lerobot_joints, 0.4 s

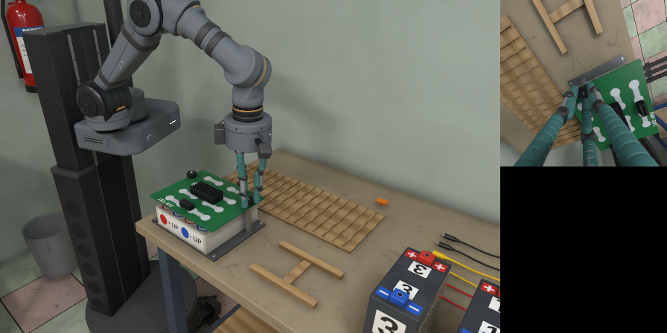R joints 64 -58 35 88 -18 67 160, 536 -179 93, 0 0 -100, -7 -100 0, 23. Torso joints 750. Base. Camera 816 -867 563, -33 82 -46, 93 37 0
{"j1.pos": 63.8, "j2.pos": -58.3, "j3.pos": 35.3, "j4.pos": 87.6, "j5.pos": -18.3, "j6.pos": 67.2, "j7.pos": 159.9, "grip.pos": 18, "t1.pos": 749.9, "forward.pos": 0.0, "left.pos": 0.0, "turn_left.pos": 0.0}

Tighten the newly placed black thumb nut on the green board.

{"j1.pos": 63.7, "j2.pos": -58.3, "j3.pos": 35.3, "j4.pos": 87.6, "j5.pos": -18.3, "j6.pos": 67.3, "j7.pos": 157.9, "grip.pos": 26, "t1.pos": 749.9, "forward.pos": 0.0, "left.pos": 0.1, "turn_left.pos": 0.0}
